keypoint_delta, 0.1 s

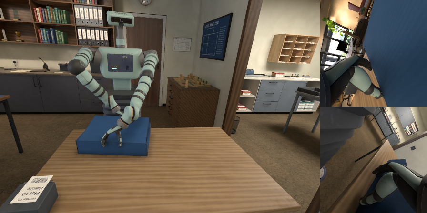R -234 524 993, 2 98 -19, 100 0 10, 69, tips 12 -2 104, 18 80 105, 3 80 105. L -231 491 699, 1 95 -31, 100 1 7, 66, tips 9 -1 105, 16 -78 105, 4 -80 105. Base. Camera 566, 2 35 94, 100 -5 0

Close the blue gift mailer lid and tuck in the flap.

R500488494495499494504499495t497498499i500500500m498501500 L499501501505501501496500501t503502500i501499500m500500500 B500500500
